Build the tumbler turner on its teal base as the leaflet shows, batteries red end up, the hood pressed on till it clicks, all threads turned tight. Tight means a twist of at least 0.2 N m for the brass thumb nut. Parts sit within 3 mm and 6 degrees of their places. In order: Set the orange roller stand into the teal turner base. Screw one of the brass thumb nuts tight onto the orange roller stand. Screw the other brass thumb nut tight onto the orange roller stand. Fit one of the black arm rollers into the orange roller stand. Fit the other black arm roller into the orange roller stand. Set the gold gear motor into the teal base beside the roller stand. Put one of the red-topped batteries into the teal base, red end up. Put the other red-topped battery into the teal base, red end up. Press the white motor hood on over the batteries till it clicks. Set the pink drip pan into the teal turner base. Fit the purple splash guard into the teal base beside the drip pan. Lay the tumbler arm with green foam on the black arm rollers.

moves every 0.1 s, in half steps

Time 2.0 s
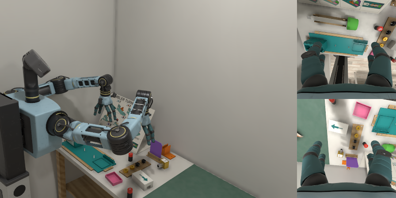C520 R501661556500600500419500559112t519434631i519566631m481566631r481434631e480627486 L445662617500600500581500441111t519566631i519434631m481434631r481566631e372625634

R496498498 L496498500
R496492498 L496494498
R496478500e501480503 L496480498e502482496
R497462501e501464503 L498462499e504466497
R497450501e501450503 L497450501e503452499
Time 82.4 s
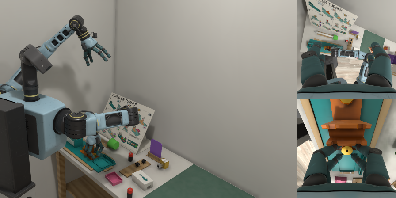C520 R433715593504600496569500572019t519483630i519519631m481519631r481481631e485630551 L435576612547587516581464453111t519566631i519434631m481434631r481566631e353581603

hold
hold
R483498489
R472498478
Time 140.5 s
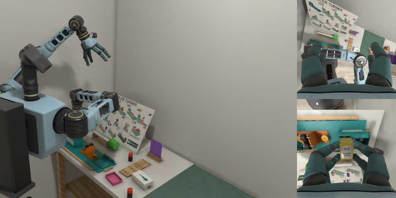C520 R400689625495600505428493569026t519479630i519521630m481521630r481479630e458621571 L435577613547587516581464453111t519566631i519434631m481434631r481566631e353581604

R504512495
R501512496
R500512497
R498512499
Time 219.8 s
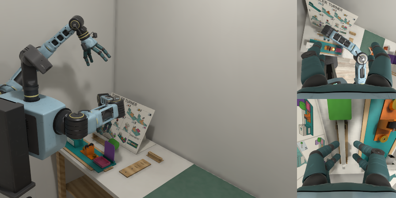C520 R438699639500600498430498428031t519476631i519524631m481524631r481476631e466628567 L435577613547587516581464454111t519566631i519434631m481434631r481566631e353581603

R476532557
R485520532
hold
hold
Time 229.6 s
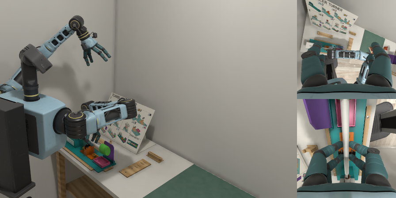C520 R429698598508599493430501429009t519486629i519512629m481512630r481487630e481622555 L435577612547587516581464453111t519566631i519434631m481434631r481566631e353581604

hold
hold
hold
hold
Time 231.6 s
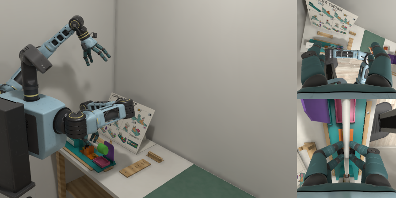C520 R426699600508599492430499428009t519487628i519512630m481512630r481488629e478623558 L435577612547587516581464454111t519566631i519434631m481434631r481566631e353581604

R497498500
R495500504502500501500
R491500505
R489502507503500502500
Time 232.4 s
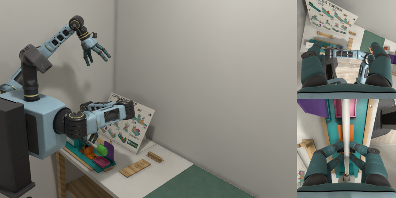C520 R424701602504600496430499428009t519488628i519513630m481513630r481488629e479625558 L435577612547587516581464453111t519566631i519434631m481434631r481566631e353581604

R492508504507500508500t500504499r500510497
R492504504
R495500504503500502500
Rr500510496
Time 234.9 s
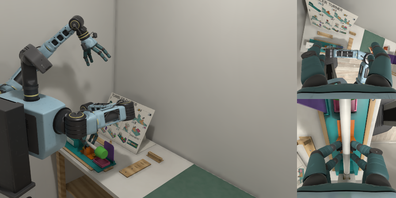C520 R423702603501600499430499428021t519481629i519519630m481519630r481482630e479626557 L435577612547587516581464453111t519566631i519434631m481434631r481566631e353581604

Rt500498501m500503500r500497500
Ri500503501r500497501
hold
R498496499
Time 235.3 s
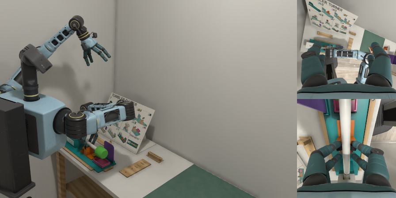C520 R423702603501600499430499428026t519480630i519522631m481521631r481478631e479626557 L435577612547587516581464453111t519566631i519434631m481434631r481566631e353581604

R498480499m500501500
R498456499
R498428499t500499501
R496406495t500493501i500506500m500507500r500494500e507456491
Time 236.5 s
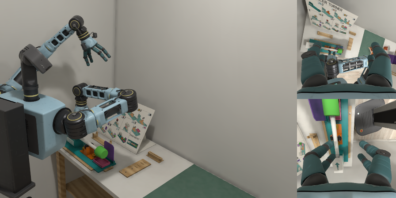C520 R417669590501600499430500428059t519462631i519538631m481538631r481463631e482610552 L435577612547587516581464453111t519566631i519434631m481434631r481566631e353581603

R493492489
hold
hold
hold
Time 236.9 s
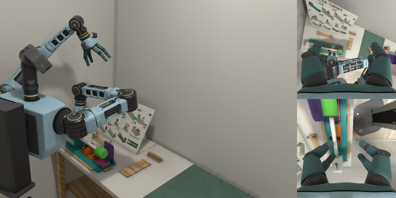C520 R416668589501600499430500428059t519462631i519538631m481538631r481463631e482610552 L435577612547587516581464453111t519566631i519434631m481434631r481566631e353581603

hold
hold
hold
hold
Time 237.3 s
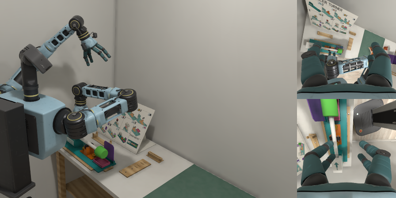C520 R416668589501600499430499428059t519462631i519538631m481538631r481463631e482610552 L435577612547587516581464453111t519566631i519434631m481434631r481566631e353581603

done
